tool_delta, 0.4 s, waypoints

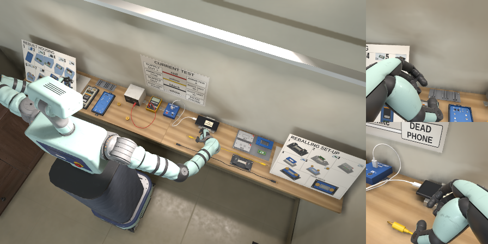R 112 1517 721, -55 81 22, 37 0 93, 15, tips 14 20 90, 14 58 91, 5 37 62. L -644 1329 954, 67 73 15, 16 6 -99, 14, tips 14 -21 91, 14 -58 92, 5 -36 62. Base. Camera 1592, 1 88 47, 100 -1 0

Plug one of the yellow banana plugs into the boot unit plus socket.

R501500508500500500501t500500500i500500500m500500500 L500500500500500500500t500500500i500499500m500500500 B500500500
